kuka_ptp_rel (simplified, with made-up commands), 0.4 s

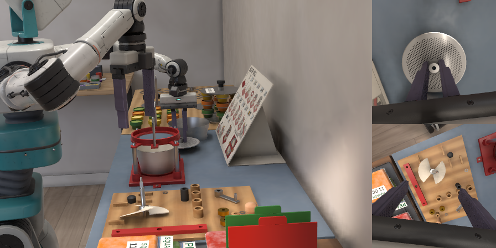R joints 120 75 -86 119 -66 114 -89, 326 -339 268, 0 0 -100, 66 75 0, 110. L joints 96 29 -110 75 -80 75 -59, 555 191 40, 0 0 -100, -98 22 0, 21. Torso joints 375. Base. Camera 150 -1562 571, 23 94 -26, 97 -25 -4

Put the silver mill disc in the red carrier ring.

L: PTP_REL {A1 7.76, A2 -0.29, A3 4.24, A4 2.41, A5 4.37, A6 9.09, A7 2.55}
L: GRIP(0.0)
